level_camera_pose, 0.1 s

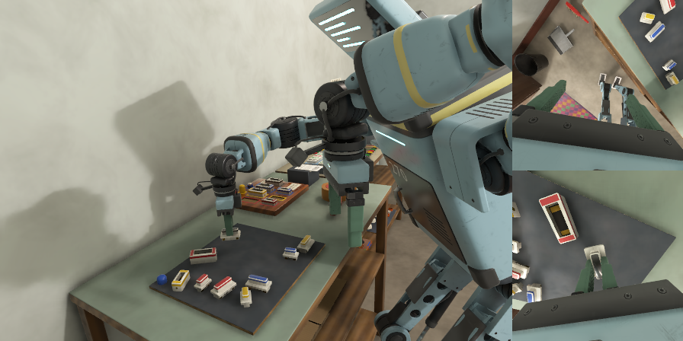R -122 464 891, 0 100 0, -1 0 100, 14. L 132 271 517, 0 100 0, -2 0 100, 110. Base. Camera 539, -3 30 95, 100 9 0
R470616473500600500499500600014 L533568379500600500498500600110 B500500500

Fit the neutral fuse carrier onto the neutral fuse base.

R472607481500600500500500600000
